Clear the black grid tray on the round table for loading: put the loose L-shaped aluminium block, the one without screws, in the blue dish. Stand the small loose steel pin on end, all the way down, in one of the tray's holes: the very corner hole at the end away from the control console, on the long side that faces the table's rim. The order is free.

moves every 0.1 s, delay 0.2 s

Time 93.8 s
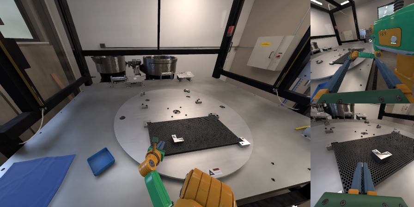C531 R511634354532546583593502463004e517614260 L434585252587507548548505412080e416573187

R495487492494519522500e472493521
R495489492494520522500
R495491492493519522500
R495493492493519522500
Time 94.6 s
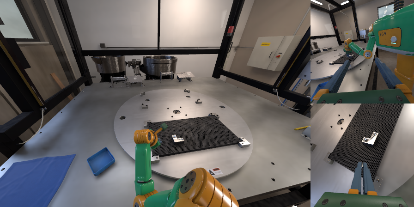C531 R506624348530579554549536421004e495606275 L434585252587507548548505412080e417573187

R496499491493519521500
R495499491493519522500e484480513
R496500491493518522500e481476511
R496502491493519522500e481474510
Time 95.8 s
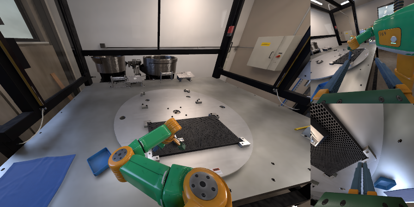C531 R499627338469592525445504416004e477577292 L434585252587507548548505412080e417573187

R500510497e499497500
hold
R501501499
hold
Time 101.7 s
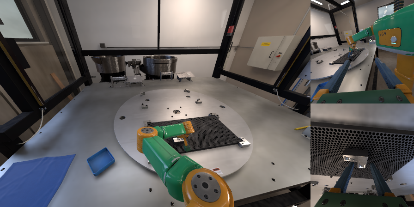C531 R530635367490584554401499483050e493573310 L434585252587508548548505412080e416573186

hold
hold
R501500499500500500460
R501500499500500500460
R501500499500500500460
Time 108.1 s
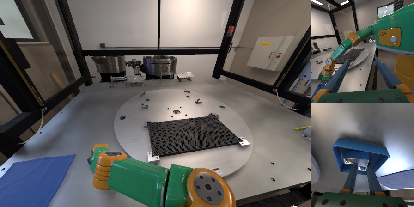C531 R417648336457584532439499421025e472570284 L434586252587507548548505412080e417573187

hold
hold
R503498499
R503492498
R504484498
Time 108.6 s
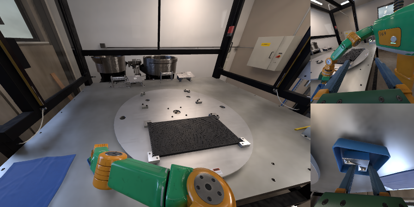C531 R417649336457584532439499421036e472570284 L434586252587507548548505412080e417573186

R506474496
R508466495
R511460493e498458493
R512461493499500499540e502460495
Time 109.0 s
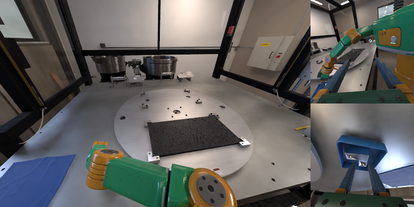C531 R417642335456584533439499421036e470564282 L434586252587507548548505412080e417573186

R509475495499500499540e503476498
R505491499499500500540e502493500
R502499500499500500520
hold
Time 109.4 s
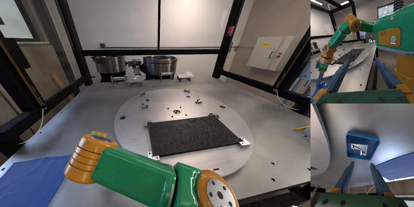C531 R420628334457584533439499421049e471548279 L434586252587507548548505412080e417573187

hold
hold
hold
hold
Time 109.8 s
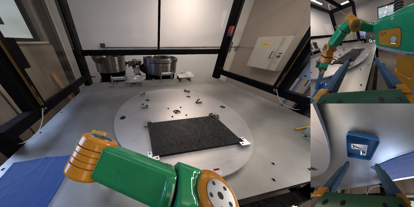C531 R421628333457585532439499421079e471548279 L434585252587507548548505412080e417573186

hold
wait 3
R501500500
hold
hold
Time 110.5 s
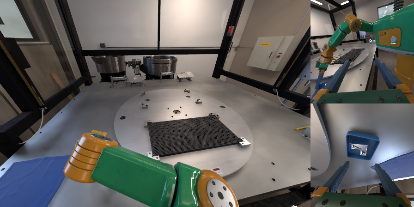C531 R420627333457585532439499421079e471548279 L434585252587507548548505412080e417573186

hold
hold
hold
hold
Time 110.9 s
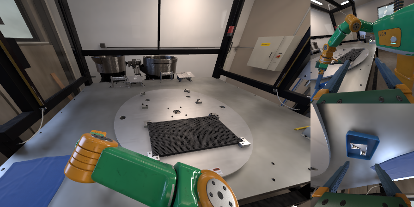C531 R420628333457585532439499421079e471548279 L434585252587507548548505412080e417573186

hold
hold
hold
hold
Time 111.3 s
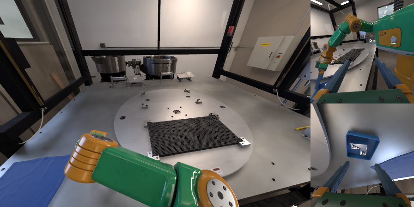C531 R420627333457585532439499421079e471548279 L434585252587507548548505412080e417573186

hold
hold
hold
hold
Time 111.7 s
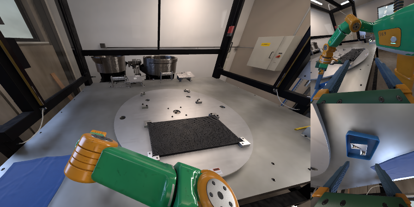C531 R420627333457585532439499421079e471548279 L434585252587507548548505412080e417573186

done
